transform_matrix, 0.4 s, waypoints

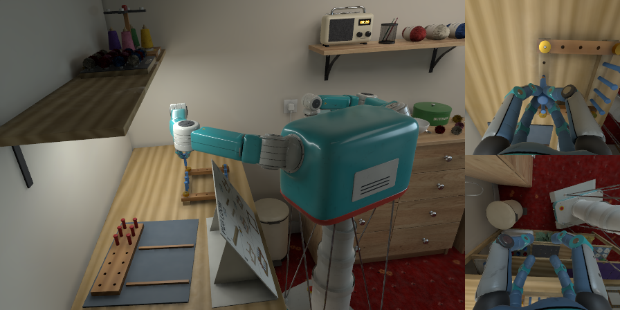R 367 -136 147, -2 1 -100, -50 87 2, 40, tips 0 -27 123, 27 0 123, 0 26 123, -26 0 123. L 580 408 150, 0 0 -100, 40 -91 0, 6, tips 0 11 122, 10 0 122, 0 -9 122, -10 0 122. Base. Camera -718 775 792, 81 -38 -44, -45 -89 -5
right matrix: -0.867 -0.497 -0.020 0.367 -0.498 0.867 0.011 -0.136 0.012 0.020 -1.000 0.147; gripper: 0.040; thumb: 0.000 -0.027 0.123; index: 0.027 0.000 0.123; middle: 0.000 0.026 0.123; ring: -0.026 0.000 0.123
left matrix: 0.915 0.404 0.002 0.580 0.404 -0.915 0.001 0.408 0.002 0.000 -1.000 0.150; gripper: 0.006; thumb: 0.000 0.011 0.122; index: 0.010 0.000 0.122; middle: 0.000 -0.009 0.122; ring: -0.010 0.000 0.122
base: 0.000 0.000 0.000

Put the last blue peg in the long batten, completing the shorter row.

right matrix: -0.867 -0.497 -0.022 0.367 -0.498 0.867 0.011 -0.136 0.013 0.020 -1.000 0.147; ring: -0.027 0.000 0.123
left matrix: 0.915 0.403 0.007 0.588 0.403 -0.915 0.002 0.401 0.007 0.001 -1.000 0.146; gripper: 0.000; thumb: 0.000 -0.003 0.113; index: -0.012 0.000 0.108; middle: 0.000 0.013 0.107; ring: 0.011 0.000 0.108
base: 0.000 0.000 0.001
